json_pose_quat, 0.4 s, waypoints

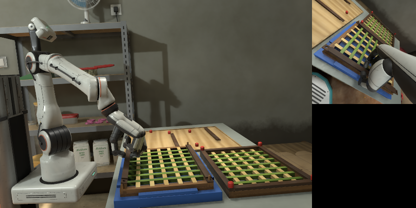R 419 -167 834, -17 -2 -99, 98 12 -17, 4, tips 25 48 155, 26 83 157, 9 64 90, -14 61 80, -31 59 73. Base. Camera 593 -1077 1171, -6 99 -14, 100 5 -6
{"arm": {"position": [0.419, -0.167, 0.834], "rotation": [0.055, -0.661, -0.746, 0.063], "gripper": 0.004, "thumb": [0.025, 0.048, 0.155], "index": [0.026, 0.083, 0.157], "middle": [0.009, 0.064, 0.090], "ring": [-0.014, 0.061, 0.080], "little": [-0.031, 0.059, 0.073]}, "base": [0.000, 0.000, 0.000]}

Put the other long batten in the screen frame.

{"arm": {"position": [0.416, -0.168, 0.833], "rotation": [0.054, -0.664, -0.743, 0.061], "gripper": 0.001, "thumb": [0.026, 0.055, 0.152], "index": [0.027, 0.076, 0.153], "middle": [0.009, 0.063, 0.090], "ring": [-0.014, 0.061, 0.079]}, "base": [0.000, -0.001, 0.000]}
